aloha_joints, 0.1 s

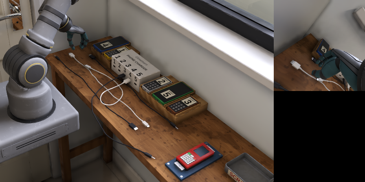R joints -6 39 55 115 93 -59 -62, 386 294 869, 0 -1 -100, 99 -11 0, 21, tips 13 22 105, 18 56 105, 3 56 105. Torso joints 530. Base. Camera -267 -941 1689, 50 63 -60, 81 -59 5
[-0.103, 0.678, 0.955, 2.009, 1.618, -1.036, -1.076, 0.26, 0.013, 0.022, 0.105, 0.018, 0.056, 0.105, 0.003, 0.056, 0.105, 0.530, 0.000, 0.000, 0.000]

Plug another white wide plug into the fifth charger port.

[-0.166, 0.750, 0.915, 1.986, 1.513, -0.996, -1.073, 0.26, 0.012, 0.023, 0.105, 0.018, 0.056, 0.105, 0.003, 0.057, 0.105, 0.530, 0.000, 0.000, 0.000]
